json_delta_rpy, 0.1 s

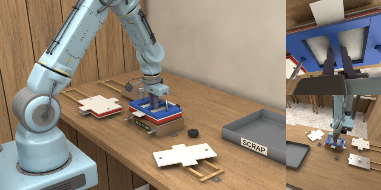R 519 68 85, 1 0 -100, 1 -100 0, 15. Base. Camera -273 -1059 634, 52 78 -35, 82 -57 -5

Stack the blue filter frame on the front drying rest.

{"arm": {"position": {"x": 0.0, "y": 0.0, "z": 13.0}, "grip": 0.00}}
